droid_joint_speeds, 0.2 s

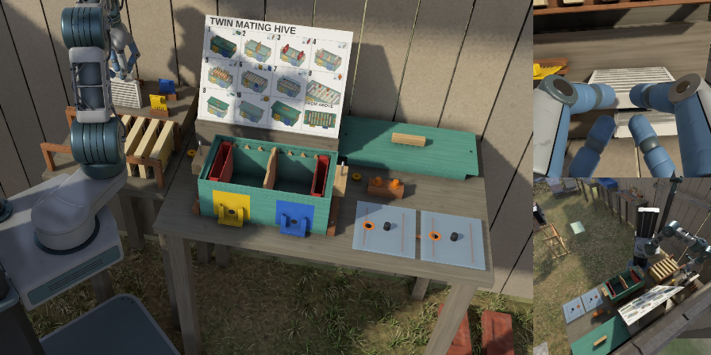R joints -24 -32 18 89 0 74 -26, 437 396 195, 0 -1 -100, 15 99 -1, 26, tips 0 -22 157, 23 0 157, 0 22 157, -23 0 157. Torso joints 575. Base. Camera -160 -1023 1223, 45 54 -70, 78 -62 2

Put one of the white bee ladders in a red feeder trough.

[-0.07, 0.03, 0.13, -0.17, -0.04, 0.04, -0.06, 0.84, 0.000, 0.000, 0.000, 0.000, 0.000, 0.000, 0.000, 0.000, 0.000, 0.000, 0.000, 0.000, 0.000, 0.000, 0.000, 0.00]
